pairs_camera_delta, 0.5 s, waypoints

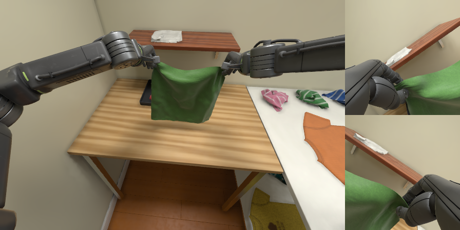R 186 -154 536, -16 35 92, 9 -93 36, 0, tips 12 40 101, 14 48 105, 3 46 104, -10 42 103, -24 44 92. L -68 -180 548, 21 36 91, -9 93 -35, 0, tips 14 -43 101, 19 -47 107, 3 -37 102, -10 -38 102, -23 -40 92. Base. Head 6 45. Camera 1471, 0 -71 -70

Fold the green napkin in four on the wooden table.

R: position x=+2 y=-1 z=-4 rotation rx=+0.1 ry=+0.9 rz=-0.3 thumb thumb_x=+4 thumb_y=+19 thumb_z=-11 index index_x=+2 index_y=-16 index_z=-6 middle middle_x=+1 middle_y=-6 middle_z=-3 ring ring_x=+0 ring_y=+1 ring_z=+0 little little_x=+0 little_y=+2 little_z=+0 | L: position x=+0 y=+6 z=+3 rotation rx=-0.2 ry=+0.1 rz=+0.0 thumb thumb_x=+2 thumb_y=-17 thumb_z=-10 index index_x=-3 index_y=+19 index_z=-9 middle middle_x=+0 middle_y=+2 middle_z=-1 ring ring_x=+0 ring_y=+0 ring_z=+0 little little_x=+0 little_y=+0 little_z=+1 | base forward=+0 left=+0 turn_left=+0.0 | head pan=+0.0 tilt=+0.2
